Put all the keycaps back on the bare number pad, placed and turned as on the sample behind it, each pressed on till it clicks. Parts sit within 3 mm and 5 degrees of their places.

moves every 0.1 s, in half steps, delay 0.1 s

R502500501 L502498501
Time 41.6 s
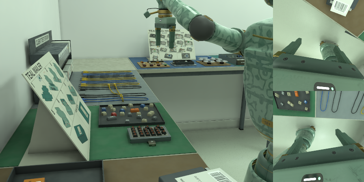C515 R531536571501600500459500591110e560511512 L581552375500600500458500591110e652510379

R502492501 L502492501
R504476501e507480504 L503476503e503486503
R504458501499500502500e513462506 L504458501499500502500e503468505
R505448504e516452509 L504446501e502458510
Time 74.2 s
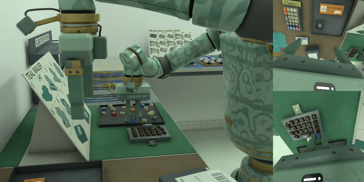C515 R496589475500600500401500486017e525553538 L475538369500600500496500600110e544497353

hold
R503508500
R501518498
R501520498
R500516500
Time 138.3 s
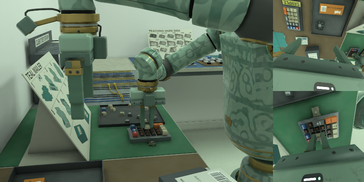C515 R508591467501600500599499514017e526554534 L475538369500600500496500600110e544497353

R500510500
hold
hold
R503500500
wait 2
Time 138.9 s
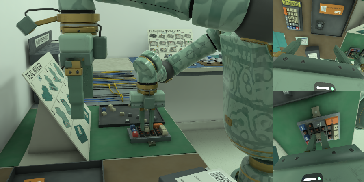C515 R508593467500600500599499514017e527556534 L475538369500600500496500600110e544497353

hold
R500498500499500502510
R500498500499500502503
R502494501
R502486501
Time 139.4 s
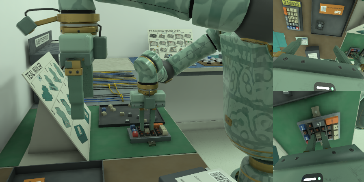C515 R508593467500600500599500514020e527557534 L475538369500600500496500600110e544497353

R502486501
R503492500
hold
R500498500
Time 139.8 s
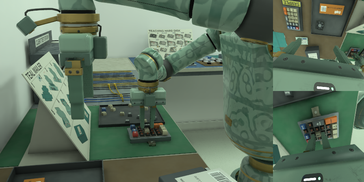C515 R508591467500600500599500514020e526555534 L475538369500600500496500600110e544497353

hold
R500498500500500500479
hold
hold
hold
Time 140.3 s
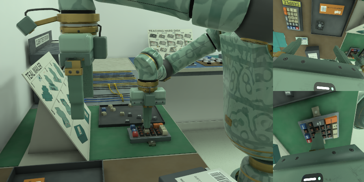C515 R508591467500600500599500514000e526555534 L475538369500600500496500600110e544497353

R502506501
R502518501
R500522500
R500520500
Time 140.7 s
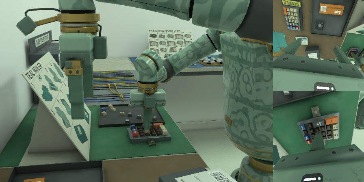C515 R508592467500600500599500514000e527556534 L475538369500600500496500600110e544497353

R500522500
hold
R500516500
R500504500
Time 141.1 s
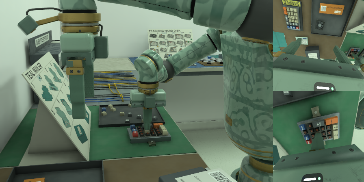C515 R508592467500600500599500514000e527556534 L475538369500600500496500600110e544497353

R501492498
R501478498
R500474500
R502484501
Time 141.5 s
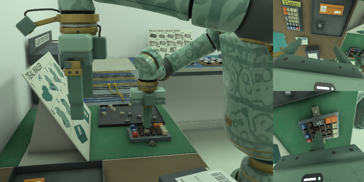C515 R508590467500600500599500514000e525554534 L475538369500600500496500600110e544497353

hold
hold
hold
R499490513500500500525
R497480527500504500500
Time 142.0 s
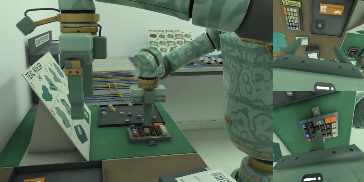C515 R508588467500600500599500514000e525553534 L475538369500600500496500600110e544497353

R496478544500520500500e496482541
R494484556500538500500e498482551
R491490561500562500500e500478561
R492494560498580499500e501474562
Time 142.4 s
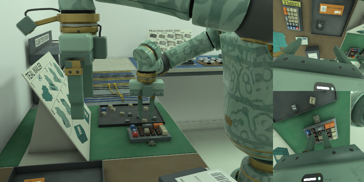C515 R507585475500600500600500500025e524549543 L475538369500600500496500600110e544497353

R492496560498592499500e505472561
R494502561501594498500e509474559
R491504561500596500500e512478559
R492506560498596499500e516482557
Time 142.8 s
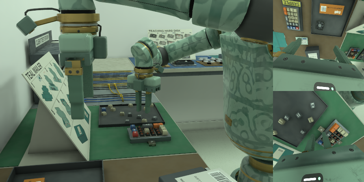C515 R505584488500600500580500440025e525544556 L475538369500600500496500600110e544497353

R492510560498598499500
R492512560500596500500
R494518556500590500500
R493524550500580500500
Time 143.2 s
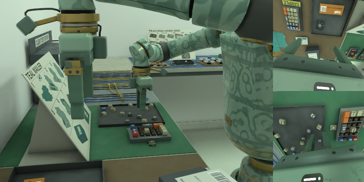C515 R504586501500600500521500402025e529540568 L475538369500600500496500600110e544497353

R497524537500558500500
R498518520500536500500
R499514510500518500500
R502510504
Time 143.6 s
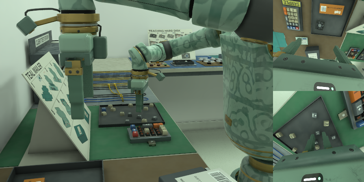C515 R503591509500600500477500403025e533540574 L475538369500600500496500600110e544497353

hold
R500502500
hold
hold
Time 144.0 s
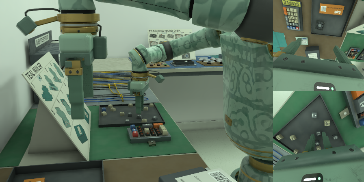C515 R503592510500600500474500403025e534540574 L475538369500600500496500600110e544497353

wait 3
R502508501
R503516500
R503522500
R503524500
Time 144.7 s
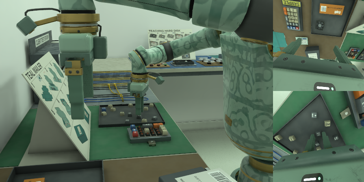C515 R503594510500600500474500403025e534542574 L475538369500600500496500600110e544497353

R502518501
R500510500
R500504500
hold
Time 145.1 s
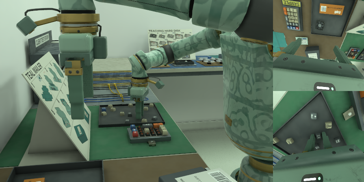C515 R503598510500600500474500403025e535544574 L475538369500600500496500600110e544497353

hold
R502500501500500500488
hold
hold
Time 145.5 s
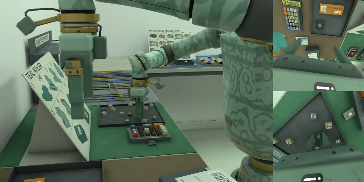C515 R503599510500600500475500403017e535544574 L475538369500600500496500600110e544497353

hold
R501496498500500500495
R501480493
R502460483500498500500
R501444456500492500500e467478468
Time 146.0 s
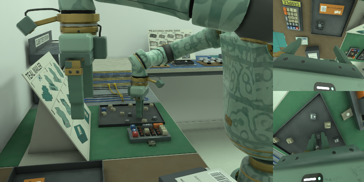C515 R503596509500600500475500403017e535543574 L475538369500600500496500600110e544497353

R501438423500484500500
R499450401500476500500
R499468392500468500500
R501490402500464500500
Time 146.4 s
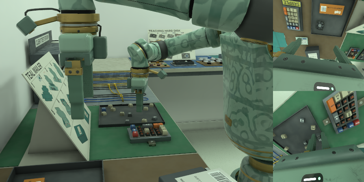C515 R503585492501600500488500401017e525538563 L475538369500600500496500600110e544497353

R502506419500466500500
R501516448499474502500
R501518469499480502500
R500514484
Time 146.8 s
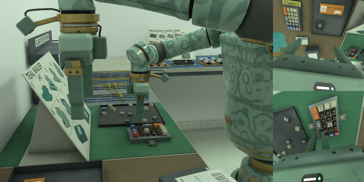C515 R502586477501600500511500401017e520539547 L475538369500600500496500600110e544497353

R501510493
R501506498
hold
R502500501500498500500
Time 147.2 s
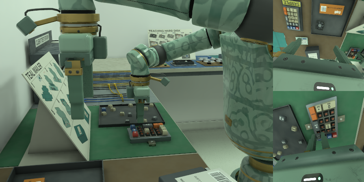C515 R502589475500600500513500401017e521541545 L475538369500600500496500600110e544497353

R500500500
R500500500500500500500
hold
hold
R501508498
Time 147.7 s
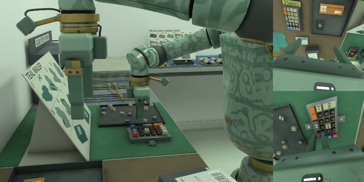C515 R502589475500600500514500401017e521541545 L475538369500600500496500600110e544497353

R501516498e508520497
R500518500
R500516500
R502510501
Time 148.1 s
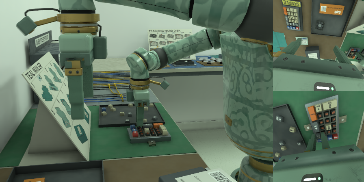C515 R502592475501600500514500401017e522544544 L475538369500600500496500600110e544497353

R502504501
hold
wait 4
R500498500500498500510
R501498498500498500503
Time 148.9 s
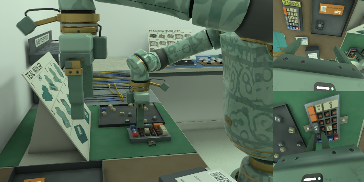C515 R502593475500600500514500401017e522545544 L475538369500600500496500600110e544497353

R501494498500500500500
R503488500
R502486501
hold
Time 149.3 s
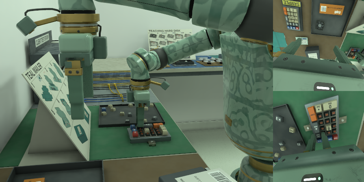C515 R503591475501600500514500401020e522544544 L475538369500600500496500600110e544497353

hold
hold
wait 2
R503498500500500500479
hold
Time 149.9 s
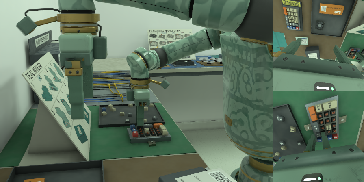C515 R502591475501600500514500401020e522544544 L475538369500600500496500600110e544497353

R500498500
hold
R500506500
R502516501
